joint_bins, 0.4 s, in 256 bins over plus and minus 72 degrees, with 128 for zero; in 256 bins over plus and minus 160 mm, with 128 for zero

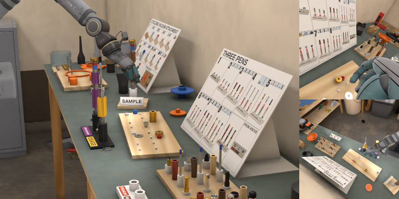R joints 4 42 -34 92 12 13 52, 542 -314 943, 34 7 -94, 20 -98 0, 20, tips 14 17 90, 14 62 91, 6 37 62. Torso joints 577. Base. Camera 133 -1833 1339, 28 92 -28, 96 -29 -1

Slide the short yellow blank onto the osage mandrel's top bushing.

112 166 109 102 139 148 171 64 128 128 128 128 128 128 128 128 128 128 128 128 128
